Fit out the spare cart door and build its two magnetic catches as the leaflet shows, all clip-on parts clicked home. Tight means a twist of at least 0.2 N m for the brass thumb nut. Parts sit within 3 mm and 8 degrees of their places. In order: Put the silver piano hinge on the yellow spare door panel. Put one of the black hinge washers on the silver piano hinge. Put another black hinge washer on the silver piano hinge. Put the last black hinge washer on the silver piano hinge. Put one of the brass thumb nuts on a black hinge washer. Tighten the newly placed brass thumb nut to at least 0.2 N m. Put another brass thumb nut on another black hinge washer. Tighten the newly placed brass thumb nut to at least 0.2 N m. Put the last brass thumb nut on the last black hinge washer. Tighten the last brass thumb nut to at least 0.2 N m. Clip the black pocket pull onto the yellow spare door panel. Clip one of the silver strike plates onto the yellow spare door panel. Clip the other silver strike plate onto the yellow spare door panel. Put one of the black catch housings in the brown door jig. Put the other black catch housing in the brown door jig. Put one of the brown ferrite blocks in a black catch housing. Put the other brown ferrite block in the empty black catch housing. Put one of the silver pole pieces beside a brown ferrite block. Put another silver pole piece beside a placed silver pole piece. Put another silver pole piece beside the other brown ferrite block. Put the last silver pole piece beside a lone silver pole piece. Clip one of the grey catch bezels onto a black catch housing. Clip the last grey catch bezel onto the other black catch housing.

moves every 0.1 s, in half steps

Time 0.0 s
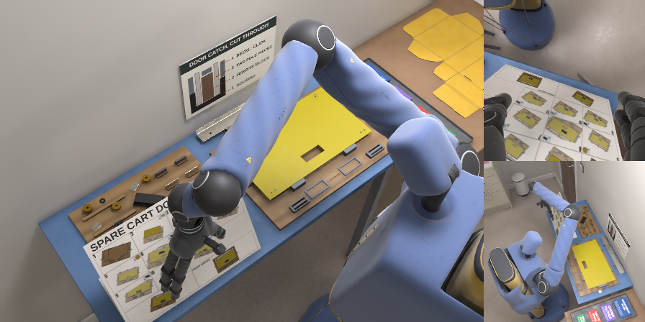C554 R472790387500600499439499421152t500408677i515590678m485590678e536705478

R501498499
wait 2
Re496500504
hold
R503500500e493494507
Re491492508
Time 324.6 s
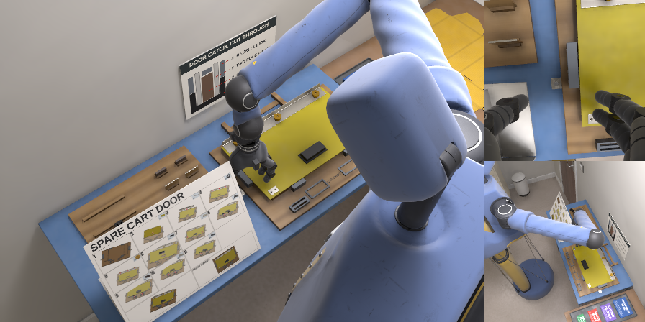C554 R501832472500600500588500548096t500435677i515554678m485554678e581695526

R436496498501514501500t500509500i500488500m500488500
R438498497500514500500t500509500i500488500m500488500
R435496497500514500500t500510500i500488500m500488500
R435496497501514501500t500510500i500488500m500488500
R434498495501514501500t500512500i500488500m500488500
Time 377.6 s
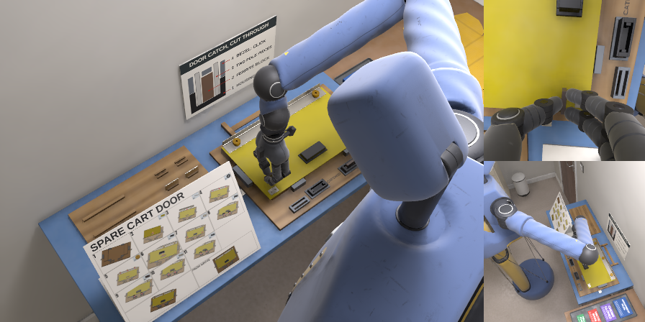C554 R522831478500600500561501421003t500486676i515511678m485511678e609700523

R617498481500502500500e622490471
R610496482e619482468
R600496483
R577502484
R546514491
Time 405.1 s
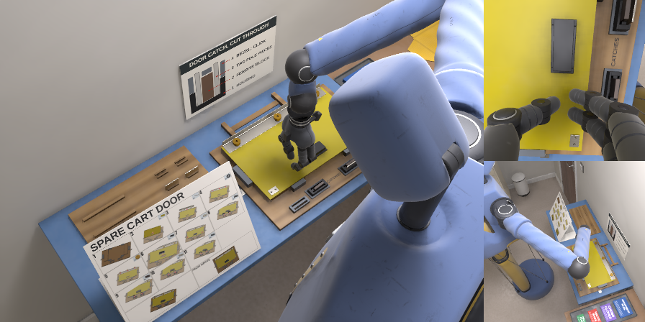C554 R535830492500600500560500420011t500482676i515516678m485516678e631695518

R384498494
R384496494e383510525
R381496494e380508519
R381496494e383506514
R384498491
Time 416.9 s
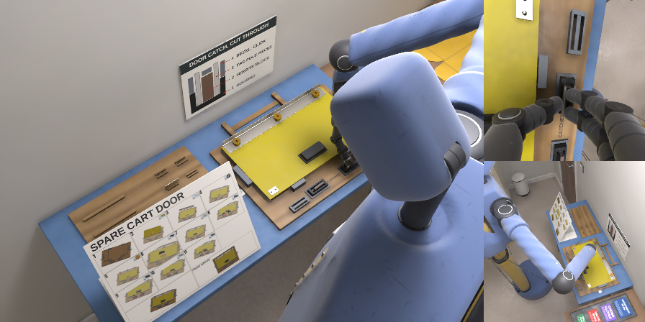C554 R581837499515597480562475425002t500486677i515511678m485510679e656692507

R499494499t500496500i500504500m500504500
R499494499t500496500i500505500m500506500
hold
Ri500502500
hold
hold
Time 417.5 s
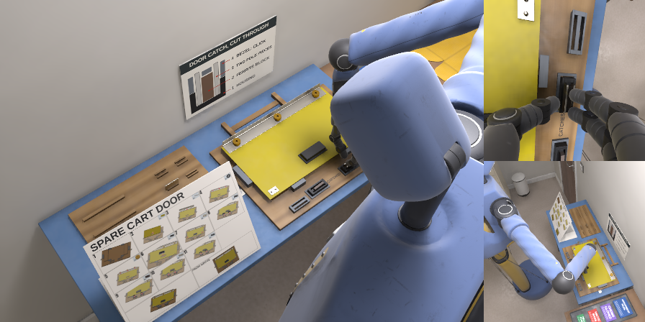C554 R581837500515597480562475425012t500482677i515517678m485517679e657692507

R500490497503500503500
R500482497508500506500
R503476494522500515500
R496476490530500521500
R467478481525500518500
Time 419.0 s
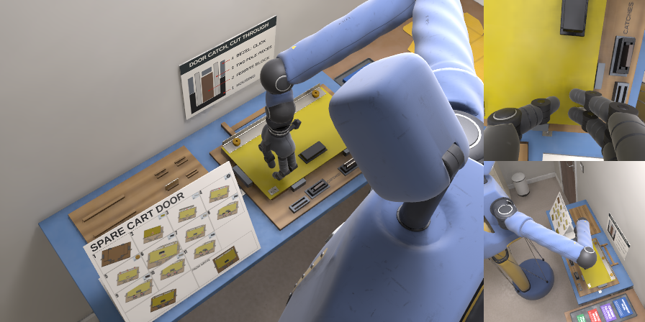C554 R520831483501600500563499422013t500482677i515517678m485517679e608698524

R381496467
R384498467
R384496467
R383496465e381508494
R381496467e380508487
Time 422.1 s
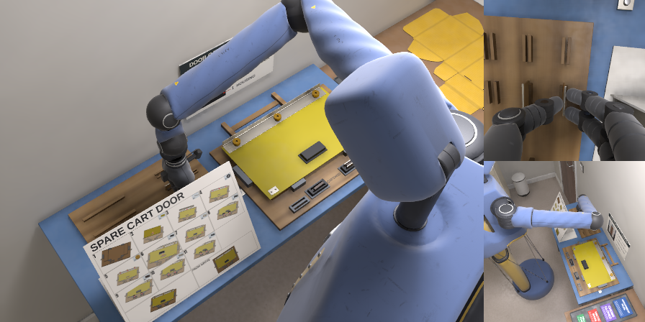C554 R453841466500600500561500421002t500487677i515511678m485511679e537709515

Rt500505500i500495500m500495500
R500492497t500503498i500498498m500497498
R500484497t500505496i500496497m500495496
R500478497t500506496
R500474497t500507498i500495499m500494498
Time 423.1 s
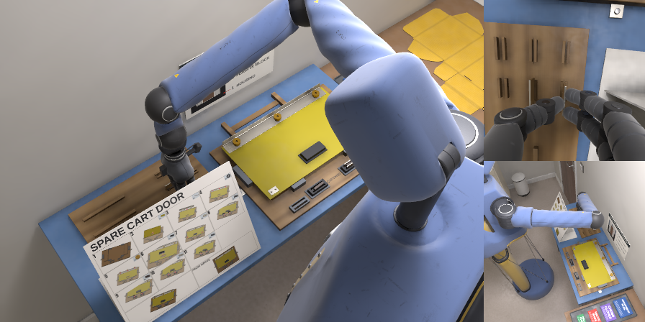C554 R453834466500600500561500421000t500488677i515510678m485509679e538705516

hold
R507484496
R518470500
R548476508e546482518
R578488515499500499500e572488524
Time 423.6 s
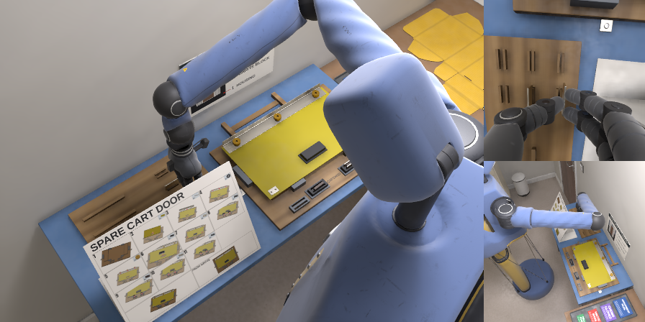C554 R461830467500600500561500421000t500488677i515510678m485509679e543702519

R599496521497500497500e594494526
R608498524e606494525
R612498520497500497500e611496521
R614496516e611496516
R613498512497500497500e613492512
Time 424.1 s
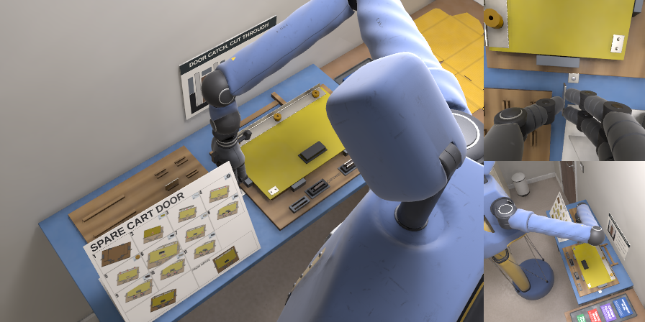C554 R491830473501600498561498421000t500488677i515510678m485509679e572700525

R613498506
R615496502497500497500
R615498496
R614498492497500497500
R614496489e613490485
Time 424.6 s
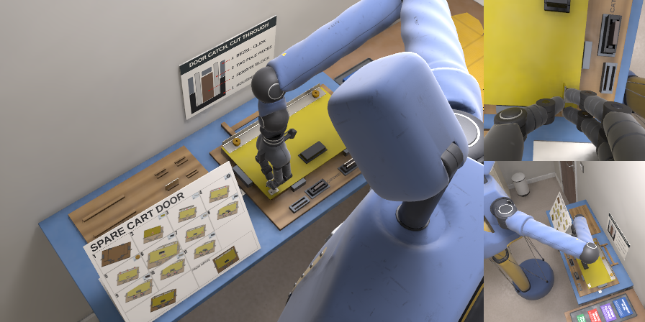C554 R523830474503600496561495421000t500488677i515510678m485509679e604699524

R614496489497498497500
R612496490
R604496490
R588498490499500499500
R560506492497500497500
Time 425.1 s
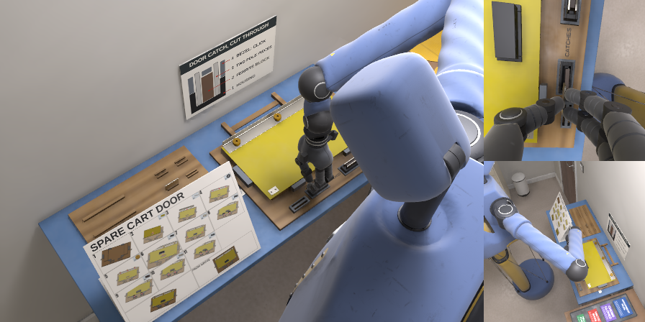C554 R551830472504600495562493422000t500488677i515510678m485509679e634697517

R530512495
R510508496
R503500497
hold
hold
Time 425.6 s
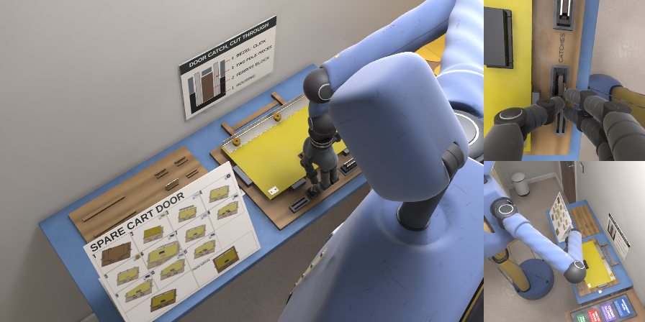C554 R554831472505600494562492422000t500488677i515510678m485509679e638697516

hold
R504500496501500507500
R510502496502500514500
R516502497502500520500
R519502497503498524500
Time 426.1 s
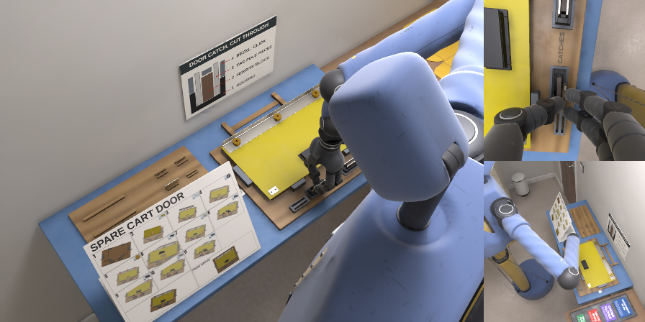C554 R556833472494600495563500422000t500488677i515510678m485509679e649696511

R516502497503498521500
R510500499502500517500
R500502503
R494504505
R494506505
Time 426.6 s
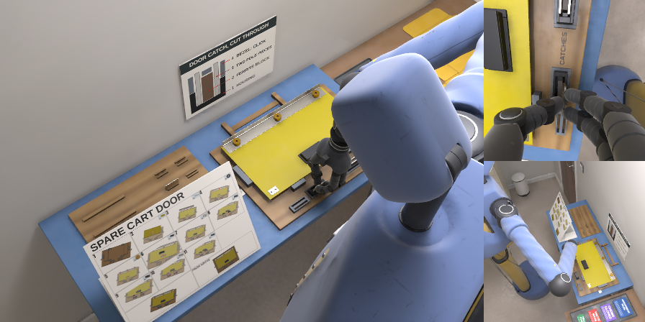C554 R557834473484599496563507422000t500488677i515510678m485509679e660693504

R497506500501500501500
R502504496
R503502494
R504500496
hold
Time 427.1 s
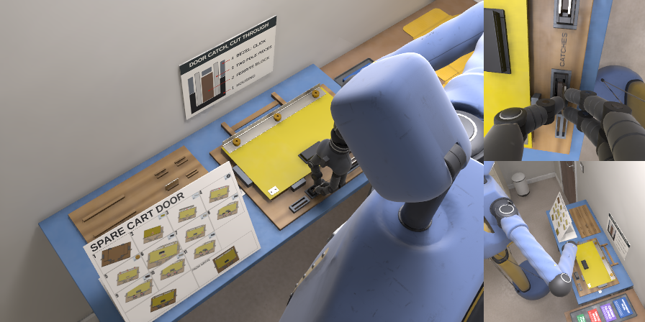C554 R557836473484599497563508423000t500488677i515510678m485509679e660694504

R504498499
R504498499
R506498500
R506498500
R504498496504498499500
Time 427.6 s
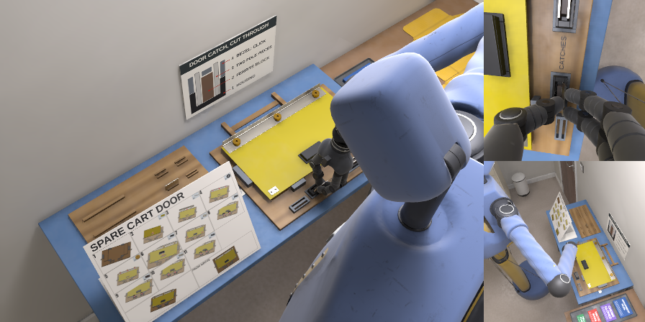C554 R559836474484599497563508423000t500488677i515510678m485509679e662693503

R502500493510498499500
R499502493511498498500
R497502494513498496500
R496500493512502495500
R495500494507504493500
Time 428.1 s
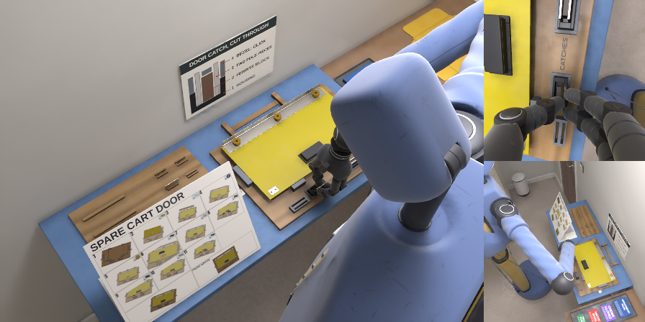C554 R558837473487599507563514424000t500488677i515510679m485509679e657695506

R496500496508504490500
R496500496508504490500e455508525
R496498496
hold
hold
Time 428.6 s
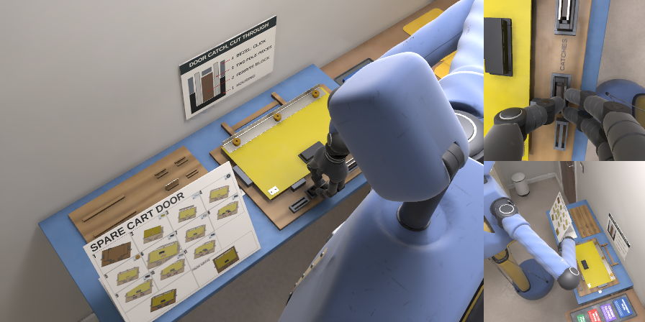C554 R558837473492599511562513423000t500488677i515510679m485509679e648697511

hold
Rt500503499i500497499m500498499
R499496499t500501500i500499500m500500501
R499494499t500498500i500502500m500502500
R500494497t500497500i500503500m500503500
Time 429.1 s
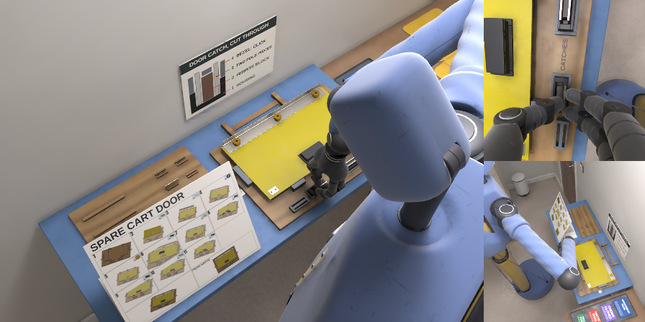C554 R558837473492599511562513423002t500487677i515511679m485511679e648697511

R502494496t500496499i500504499m500504499
R500494497t500495500i500506500m500506500
Rt500497500i500504500m500505500
Rm500503500
hold
hold
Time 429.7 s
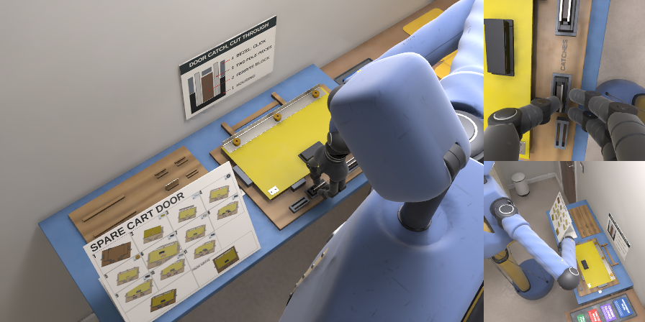C554 R558836473492599511562513423012t500482677i515517679m485517679e648697511

R499488496497500497500
R497478497492500494500
R482476500486500491500
R460478501484502488500
R425486503491502490500
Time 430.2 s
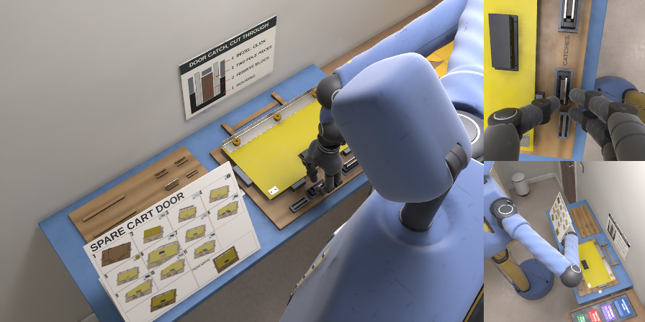C554 R553832473498600502563503422012t500482677i515517679m485517679e641697514

R394496504e374510546
R378500505e368510541
R377500503e375512532
R380500501e378510523
R382500501e386508517
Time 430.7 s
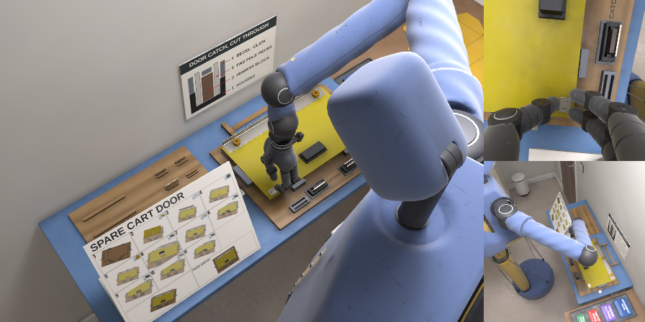C554 R521832474500600500562500422012t500482677i515517679m485517679e605700524

R381500502500502500500e388508510
R381500502e391508504
R379500504e391506499
R379500504e395504495
R379500504
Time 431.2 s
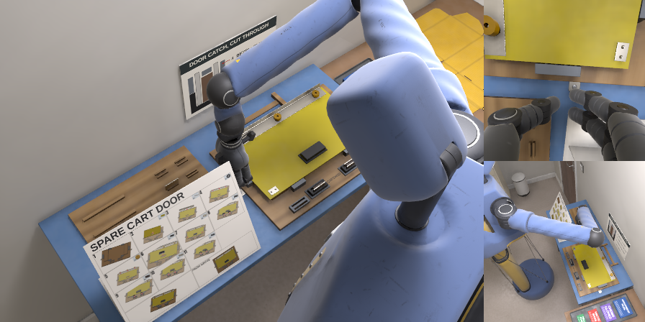C554 R488833476501600500562499421012t500482677i515517679m485517679e571701524

R382500504
R381500502
R384500502503502503500e408506478
R392500503e413504476
R405498502e423508475
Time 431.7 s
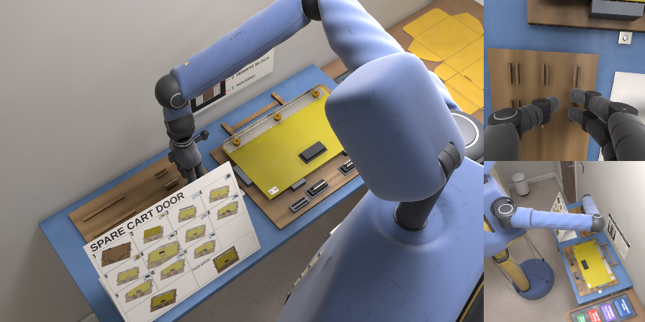C554 R458834477501600500561500421012t500482677i515517679m485517679e544703519

R432500499e444508480
R456498499
R480496499
hold
R501498499
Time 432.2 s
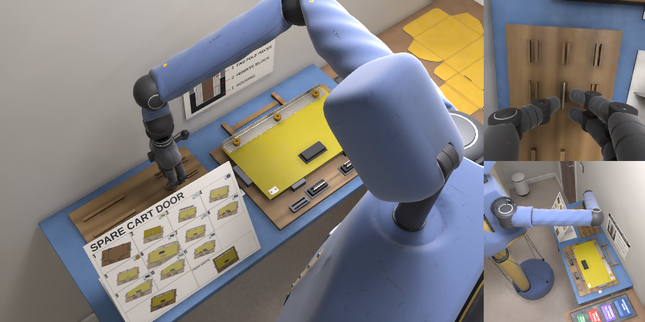C554 R444834478500600500561500421012t500482677i515517679m485517679e535704515

R500498497500500500500
hold
R500500497
R500508497
R500516497
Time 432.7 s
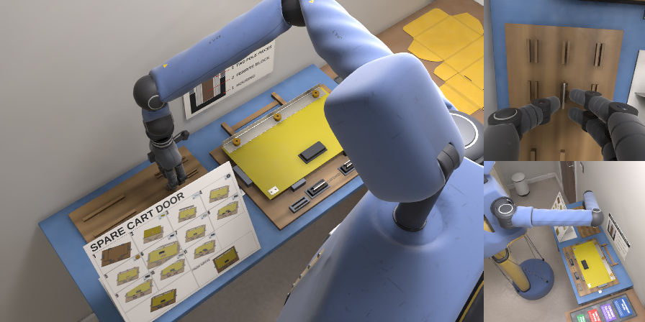C554 R444835478500600500561500421012t500482677i515517679m485517679e535704515

R499518496
R500518494
R502514496
R501510499
hold
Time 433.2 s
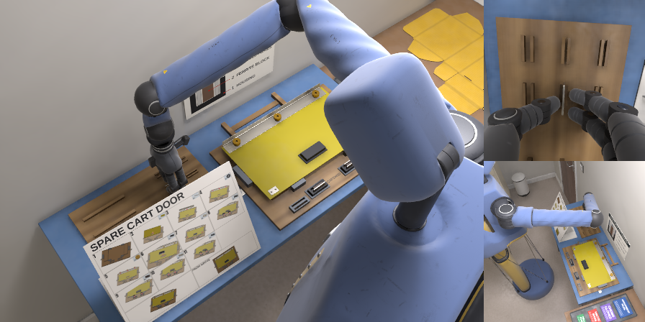C554 R444840477500600500561500421012t500482677i515517679m485517679e534707514

hold
R500496497
hold
Rt500505500i500495500m500494500
Ri500494500
Rt500506500i500494500m500493500
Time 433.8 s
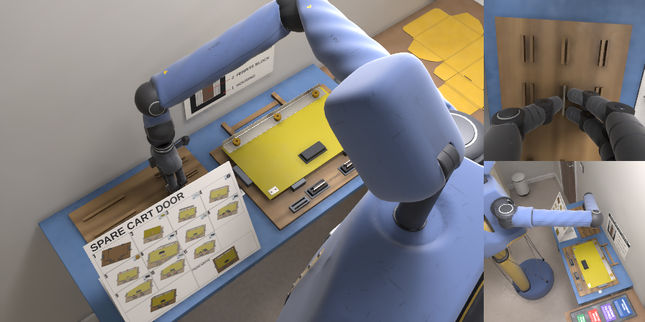C554 R444841477500600500561500421004t500486677i515512679m485512679e534708514

Rt500506499i500493499m500493499
Rt500501499i500498499m500498499
R500490497t500503498i500497498m500497498
R500484497t500506497i500496497m500495497
R500478497i500496498m500496498
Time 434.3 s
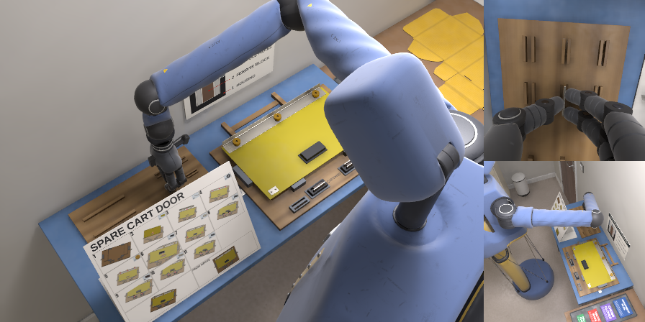C554 R444839477500600500561500421000t500488676i515510678m485510678e534707515

R502474496
R502472496
R500474497
R499484499
hold
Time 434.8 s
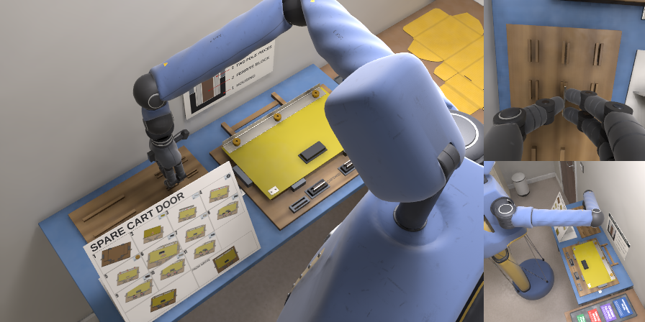C554 R444834477500600500561500421000t500488676i515510678m485510678e535704515

hold
R509482498
R523470496
R554474494499500499500e546486518
R587488495e571488525
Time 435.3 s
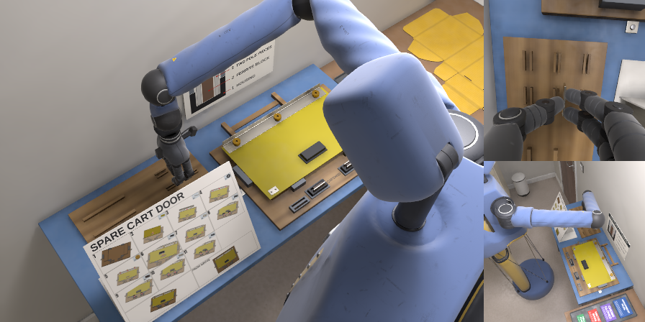C554 R452829477500600500561500421000t500488676i515510678m485510678e541701518

R608496497497500500500e588494526
R618498496497500497500
R619496495497500497500
R619498495497500497500
R619498495497502497500
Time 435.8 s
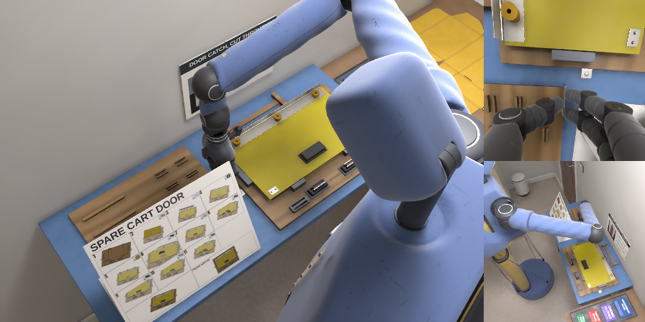C554 R485829477501600498561498421000t500488676i515510678m485510678e568700524

R621498494497502497500e610496509
R621498494497500497500e612492505
R621496494497500497500e618494499
R621496494497500497500e624494494
R621498494497500497500e621490488
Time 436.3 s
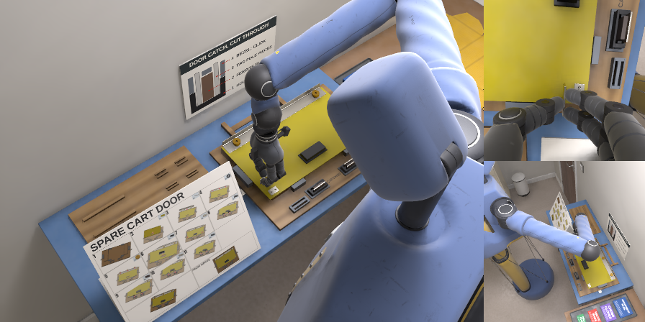C554 R519829476503600496560495420000t500488676i515510678m485510678e600698525

R618498493497500497500
R616498495497500497500
R608496494497502497500
R594498496
R564506496
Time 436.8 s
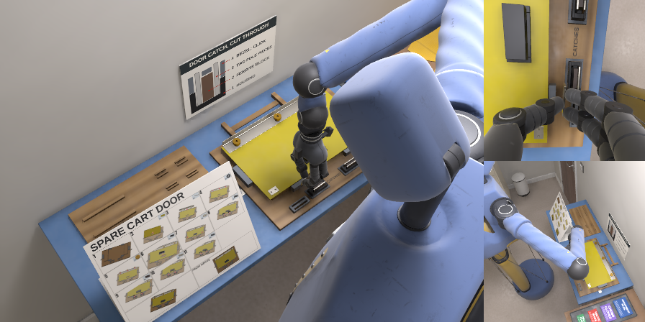C554 R548830476504600494560493420000t500488676i515510678m485510678e632696518

R534512496499500499500
R513506496
R503500497500500497500
hold
hold
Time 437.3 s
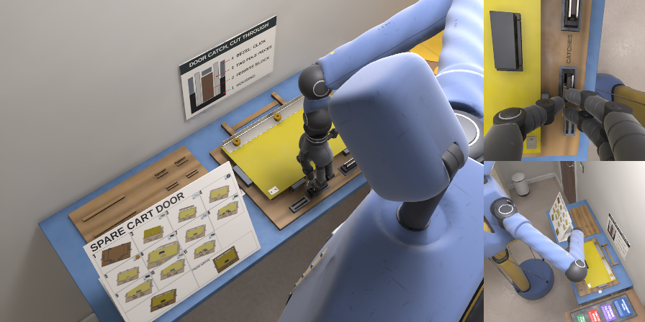C554 R551832475505600494560492420000t500488676i515510678m485510678e636697516

R503498500493500501500
R506500503487500504500
R508504509480498505500
R508504512476498506500
R504502510480500505500
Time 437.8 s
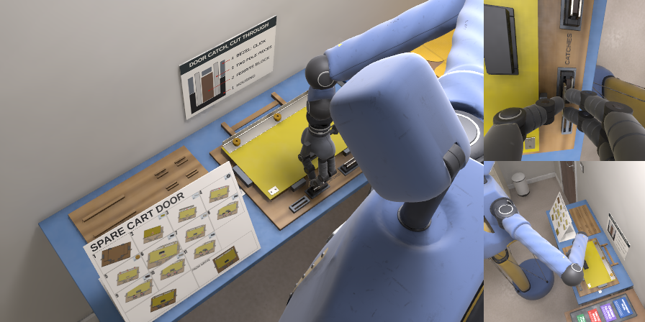C554 R552833477502598480561482423000t500488676i515510678m485510678e642696514

R504502504486500502500
R506504497491500502500
R506506492
R505504493
R502504496
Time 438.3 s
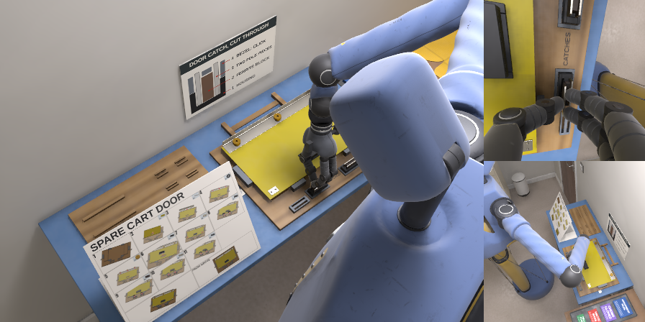C554 R554835477501596473561478424000t500488676i515510678m485510678e645696513

R500504497
R500504497
R500502500
hold
R503498500
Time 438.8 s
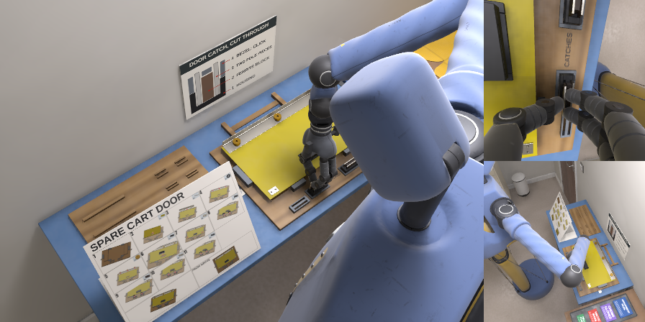C554 R554836478501596473561478424000t500488676i515510678m485510678e644696513

R504496502
R506496503
R504498502
R500500500500500494500
R497500500501502489500e468500515
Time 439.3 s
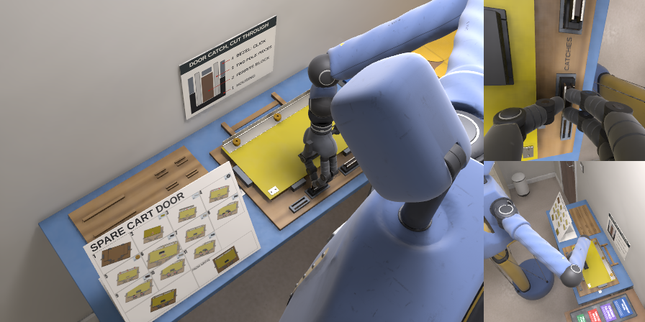C554 R555836479502596473561477424000t500488676i515510678m485510678e644696513

R493500498499502487500
R495502497499500487500
R497502494503498489500
R500500494505496490500
R497498494508496490500
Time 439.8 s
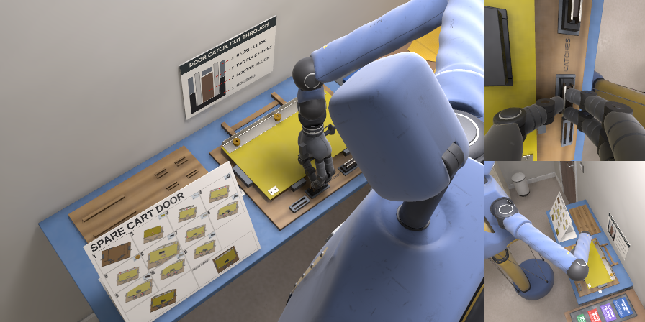C554 R554837478513596474558472424000t500488676i515510678m485510678e633697517

R497498494508496490500
R497498494
R499498496501498499500
R500498497
hold
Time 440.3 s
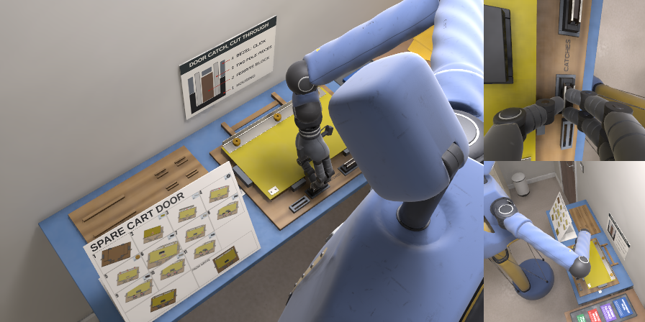C554 R553837478517596477559472424000t500488676i515510678m485510678e628698519

Rt500504498i500498499m500497499
R499496499t500501500i500499500m500499500
Rt500499500i500501500m500501500
R499494499t500498500i500502500m500502500
R499494499t500497500i500503500m500504500
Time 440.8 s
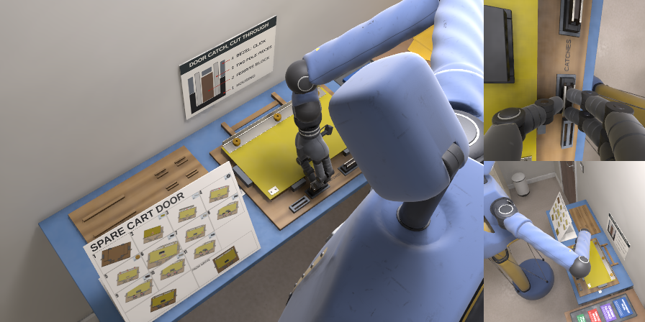C554 R553837478517596477559472424003t500486676i515512678m485511678e628698519

R499494499t500496500i500504500m500504500
R499494499t500497500
Rt500498500i500503500m500503500
Rt500499500
Rt500499500
hold
R500496497t500496500i500504500m500504500
